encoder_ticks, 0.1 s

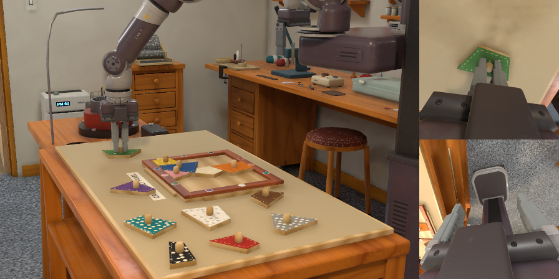R joints -29 18 17 116 0 29 29, 349 -27 1103, 0 0 -100, 0 -100 0, 94. L joints 42 77 9 56 0 37 113, 437 534 878, 0 0 -100, 42 91 0, 13. Torso joints 863. Base. Camera -833 1272 1281, 75 -61 -26, -63 -77 0
1716,2253,2241,3371,2048,2375,2380,94,2531,2929,2151,2686,2045,2471,3332,13,863,0,0,2048

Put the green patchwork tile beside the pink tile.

1716,2253,2241,3371,2048,2375,2380,94,2530,2926,2152,2687,2045,2471,3332,0,863,0,0,2048
